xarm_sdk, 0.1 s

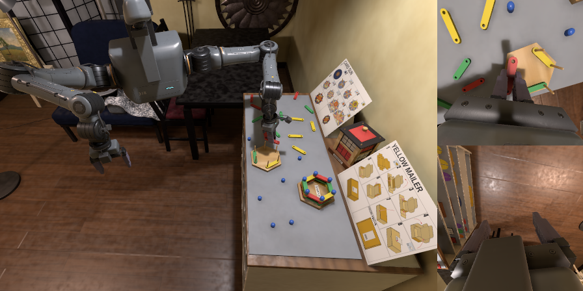R 464 -223 278, 0 0 -100, 0 -100 0, 94. L 383 512 106, 15 14 -98, 67 -74 0, 17. Base. Camera 1121 44 1011, -65 16 -75, 28 96 -4
right.set_servo_cartesian([463.7, -222.8, 277.9, 179.9, 0.0, 0.0])
right.set_gripper_position(850)
left.set_servo_cartesian([383.3, 512.2, 106.1, -179.9, -11.9, 42.3])
left.set_gripper_position(152)
base.move(0.0, 0.0, 0.0)

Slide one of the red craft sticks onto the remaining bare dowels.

right.set_servo_cartesian([463.2, -222.6, 277.6, 180.0, 0.0, 0.0])
left.set_servo_cartesian([386.2, 508.1, 105.1, -179.9, -12.0, 42.3])
left.set_gripper_position(0)
base.move(0.1, 0.1, 0.0)
